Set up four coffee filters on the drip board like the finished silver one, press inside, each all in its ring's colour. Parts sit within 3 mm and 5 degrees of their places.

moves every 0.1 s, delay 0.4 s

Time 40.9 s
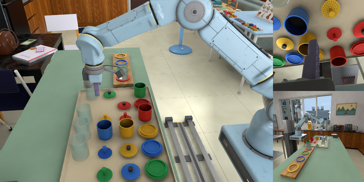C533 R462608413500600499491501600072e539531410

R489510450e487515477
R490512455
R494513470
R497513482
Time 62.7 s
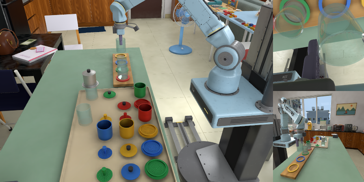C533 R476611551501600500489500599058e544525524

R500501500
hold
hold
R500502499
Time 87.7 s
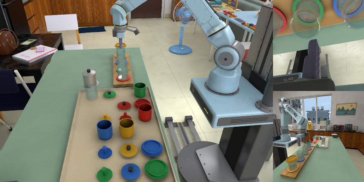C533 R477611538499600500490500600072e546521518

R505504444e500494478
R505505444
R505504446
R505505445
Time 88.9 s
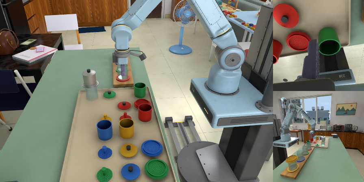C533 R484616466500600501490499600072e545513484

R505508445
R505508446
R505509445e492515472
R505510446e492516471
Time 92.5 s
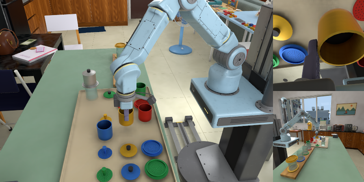C533 R490626407500600500490500600057e538526449

R495489553
R495490551
R495490551501500500500
R495491552
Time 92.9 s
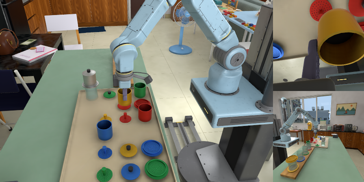C533 R488618429500600500490500600057e541518463

R495491553e506495529
R496492552
R495493552
R495493553
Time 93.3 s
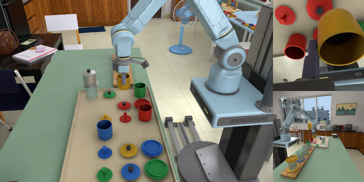C533 R486614451500600500490500599057e545513475

R495493554
R495494554
R495495552
R495495553
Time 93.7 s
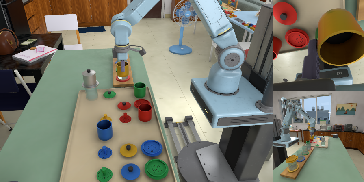C533 R483611474500600500490500599057e547511487

R495494552
R495494553
R496495553
R496496553
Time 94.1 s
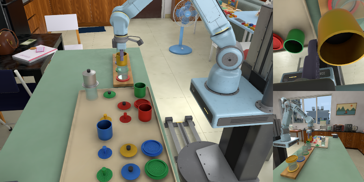C533 R481608498500600500490500600057e549512497

R495496552
R495497554
R495497553
R495498552e496518528
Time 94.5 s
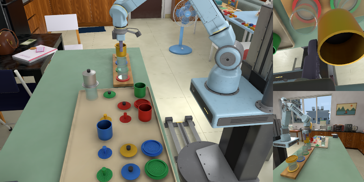C533 R478605524500600500490500599057e549515510

R495499554
R495501553
R495503553
R496507549
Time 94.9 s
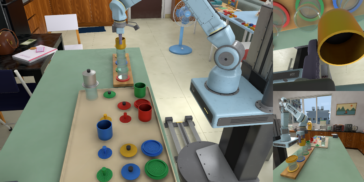C533 R475604547500600500490500599057e547522521

R497510542
R498513527
R498514515
R499508505
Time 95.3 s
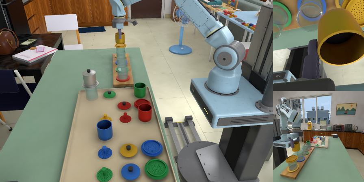C533 R473605567500600500490500599057e544530530

R500503501
hold
hold
hold
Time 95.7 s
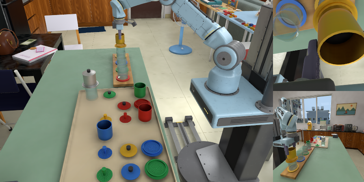C533 R472611578500600500490500599057e541539537

hold
R500499499
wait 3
R500504500
R501507500
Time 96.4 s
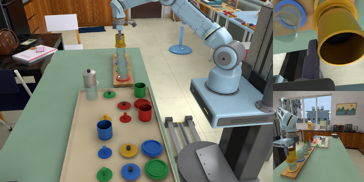C533 R472611578500600500490500599057e541540537

R501509500
R500508500
R499505500
hold
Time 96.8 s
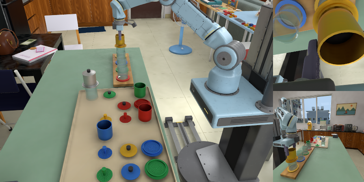C533 R472612578500600500490500599057e541540537

hold
R500501500500500500515
hold
hold
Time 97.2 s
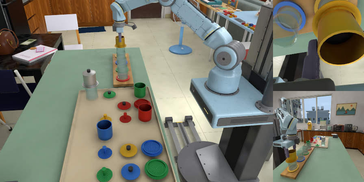C533 R472614578500600500490500599057e540541538

hold
hold
hold
R500494499
R501484499
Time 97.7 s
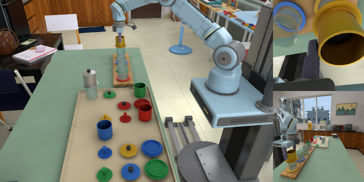C533 R472615578500600500490500599072e540541538

R500474495
R500466490
R499471478
R498483463
R497497452
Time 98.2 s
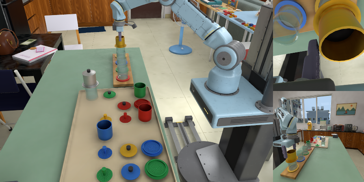C533 R473610577499600500490500600072e541538536

R497506448
R498510447
R498510447
R497510446e500489479
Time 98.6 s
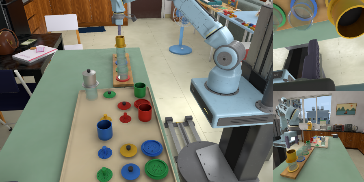C533 R472600568499600500490500599072e543531530

R497511445e498491479
R497511445e497492478
R498511447
R497511446
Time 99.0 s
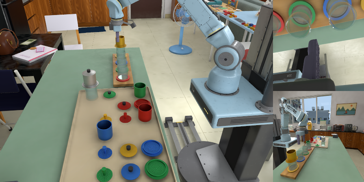C533 R471604545500600500490500599072e544523519

R497511446
R498510447
R498511446
R497511447
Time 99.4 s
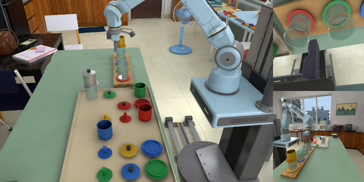C533 R471609518500600500490500600072e542519507

R497511446
R497510446
R498510447
R498511446
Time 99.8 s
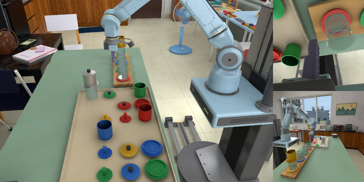C533 R470613497500600500490500600072e540519499

R497511447
R497511446
R498511446
R498511447
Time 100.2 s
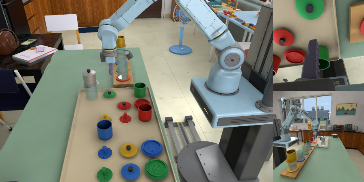C533 R469618473500600500490500600072e536521487

R497513447
R497515450e489519474
R498518455
R499519465
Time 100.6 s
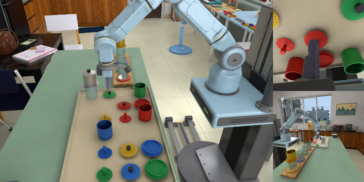C533 R468623450500600501490500600072e531526474

R499519480
R499514492
hold
hold
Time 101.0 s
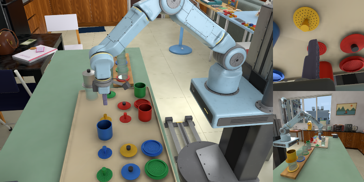C533 R467631426500600501490499599072e526536459

hold
hold
R500508500500500500460
R500515500500500499460
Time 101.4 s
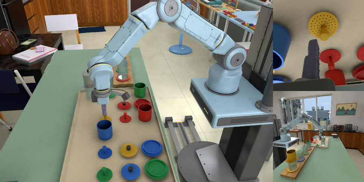C533 R467635422500600501490499600072e525538457

R500515500500500499460
R500508500500500500464
hold
hold
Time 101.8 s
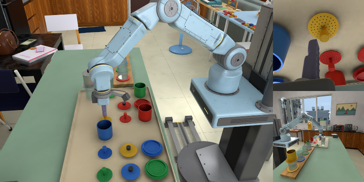C533 R467638422500600501490500600069e524539457

hold
R500500500500500500472
hold
hold
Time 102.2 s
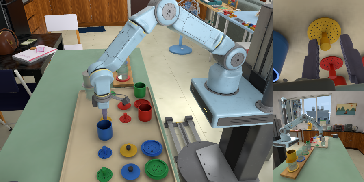C533 R467641422501600501490500600029e523541457

hold
hold
hold
R500499500
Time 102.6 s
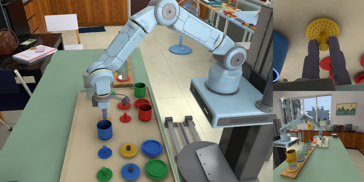C533 R467641422501600501490500600013e523541457

R500491502
R500480506
R501471517
R502468530
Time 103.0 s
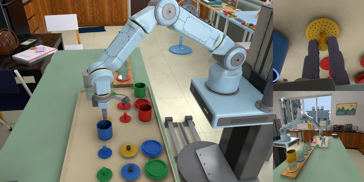C533 R467641422501600501490499600013e523541457

R501471541
R502474547
R502478550
R502480552
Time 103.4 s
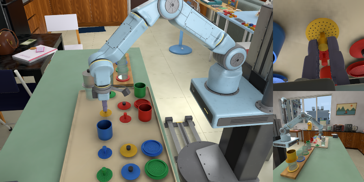C533 R468631428501600501490500600013e526536460

R502482553
R502484552
R502485552
R502486553
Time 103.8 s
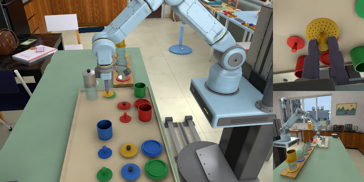C533 R468620448501600500490500600013e531526472

R502486554
R502487554
R502488554e509496528
R502488553
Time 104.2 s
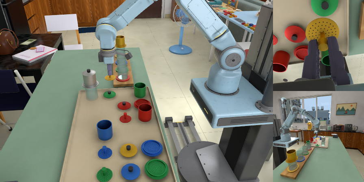C533 R469613474501600500490500600013e537519487

R502489554
R502489554
R502489553
R502490554
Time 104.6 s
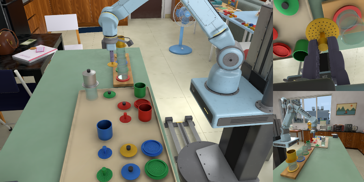C533 R469608495501600500490500599013e541518496

R502491554
R502491554
R503491553
R503492554
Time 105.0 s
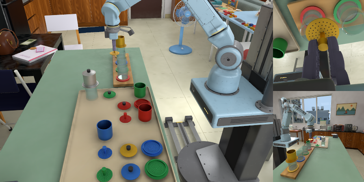C533 R470603519501600500490500599013e543518506

R502493555
R502494555
R502496554
R502498554
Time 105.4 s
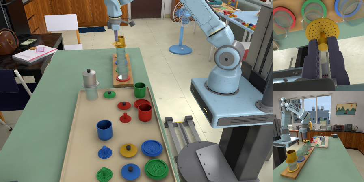C533 R471599542501600500490500599013e544521516

R502502551
R502507544
R501512530
R501514516
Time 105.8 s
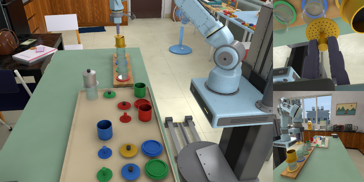C533 R471596569500600500490500599013e542532530

R500508505
R500503501
hold
hold
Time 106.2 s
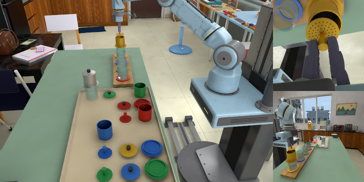C533 R472600583500600500490500599013e539541537

R500503500500500501500
R500506500
R500508500
R499510500
R500517499
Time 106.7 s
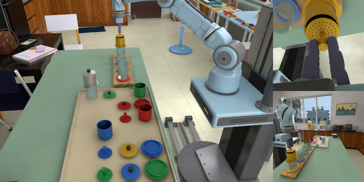C533 R472602583500600500490500599013e539542538

R500522499
R500520500e500506505
R500515500e501505505
R500508500
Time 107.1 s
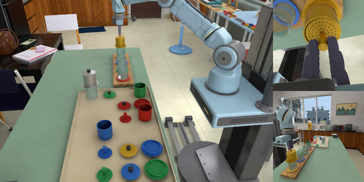C533 R472605583499600500490500599013e539542539

hold
hold
R500501500500500500510
R500501500500500500507
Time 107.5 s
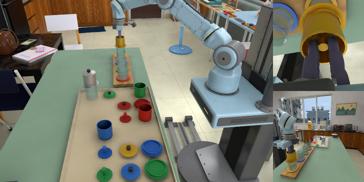C533 R472613583499600500490500599013e539545540

hold
hold
R500495500
R500486499
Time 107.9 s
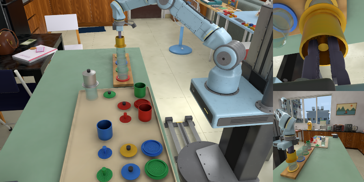C533 R472614583500600500490500599020e539545540

R501476494
R501470486
R502470474
R504478461
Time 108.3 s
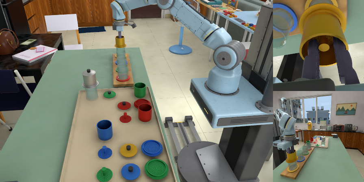C533 R472613583500600500490500599020e539545540

R505487451
R505493447
R505498447
R505501446
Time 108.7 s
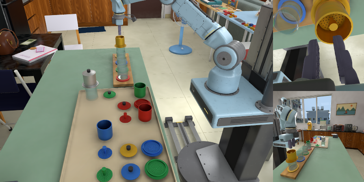C533 R472602577499600500490500599020e542536535

R505503445
R505505446
R505506447
R504507446
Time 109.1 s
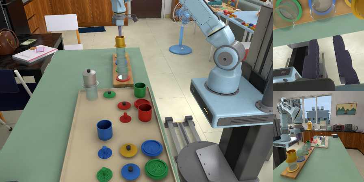C533 R475598555499600500490500599020e547523523

R504508447e503491480
R505509447e502492481
R505509447e501494479
R505509447e499496478
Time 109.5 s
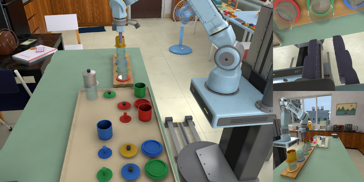C533 R478600528500600500490500600020e550514509

R505510447e498497478
R505510448
R504511447
R504511446
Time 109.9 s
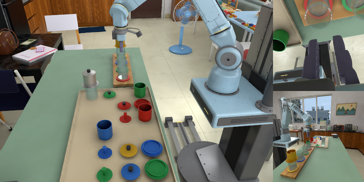C533 R480604504500600500490500600020e550511500

R505511448
R505511447
R505512446
R505512447
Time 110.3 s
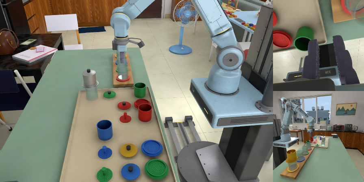C533 R482608484500600500490500600020e549511492

R505511448
R505511448
R505512447
R505512447
